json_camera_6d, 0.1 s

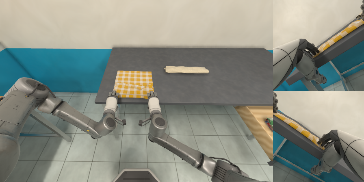R 89 75 747, 0 4 100, 0 -100 4, 85, tips 11 2 134, 25 102 135, 7 103 135, -11 102 132. L -136 73 751, -1 5 100, 1 100 -5, 88, tips 10 0 134, 25 -105 136, 6 -105 135, -11 -102 131. Base. Head 0 48. Camera 1389, 0 -67 -74
{"right": {"position": [0.089, 0.075, 0.747], "rotation": [-1.000, 0.004, -0.003, -0.004, -0.999, 0.043], "gripper": 0.085, "thumb": [0.011, 0.002, 0.134], "index": [0.025, 0.102, 0.135], "middle": [0.007, 0.103, 0.135], "ring": [-0.011, 0.102, 0.132]}, "left": {"position": [-0.136, 0.073, 0.751], "rotation": [1.000, -0.007, 0.010, 0.008, 0.999, -0.047], "gripper": 0.088, "thumb": [0.010, 0.000, 0.134], "index": [0.025, -0.105, 0.136], "middle": [0.006, -0.105, 0.135], "ring": [-0.011, -0.102, 0.131]}, "base": [0.000, 0.000, 0.000], "head": [-0.001, 0.837]}

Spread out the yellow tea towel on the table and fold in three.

{"right": {"position": [0.089, 0.078, 0.745], "rotation": [-1.000, 0.004, -0.003, -0.004, -1.000, 0.009], "gripper": 0.076, "thumb": [0.012, 0.006, 0.134], "index": [0.025, 0.096, 0.135], "middle": [0.007, 0.097, 0.135], "ring": [-0.011, 0.098, 0.132]}, "left": {"position": [-0.136, 0.076, 0.748], "rotation": [1.000, -0.008, 0.010, 0.008, 1.000, -0.004], "gripper": 0.080, "thumb": [0.011, -0.003, 0.134], "index": [0.025, -0.099, 0.136], "middle": [0.006, -0.100, 0.135], "ring": [-0.011, -0.097, 0.131]}, "base": [0.000, 0.000, 0.000], "head": [-0.001, 0.836]}
